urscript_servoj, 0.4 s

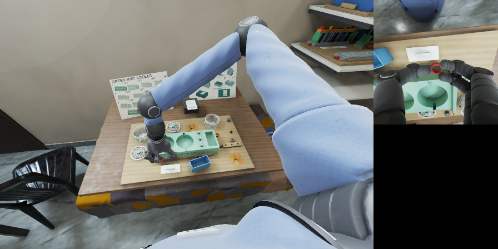R joints 97 22 -116 126 -66 -9 120, 541 -16 914, 2 3 -100, 33 94 4, 16, tips 0 -21 158, 15 18 160, -15 17 160. Torso joints 784. Base. Head -18 47. Camera 133 -28 1599, 65 -21 -73, -30 -95 0
servoj([1.7000, 0.3769, -2.0196, 2.1940, -1.1467, -0.1569, 2.1000])
rq_move(228)
set_thumb([0.000, -0.021, 0.158])
set_index([0.015, 0.018, 0.160])
set_middle([-0.015, 0.017, 0.160])
set_torso([0.784])
set_base([0.000, 0.000, 0.0000])
set_head([-0.3073, 0.8151])

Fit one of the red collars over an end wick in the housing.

servoj([1.7455, 0.5570, -2.0689, 2.2471, -1.1089, -0.1537, 1.6608])
rq_move(253)
set_thumb([0.000, -0.019, 0.157])
set_index([0.015, 0.015, 0.159])
set_middle([-0.015, 0.014, 0.159])
set_torso([0.782])
set_base([0.000, 0.000, -0.0002])
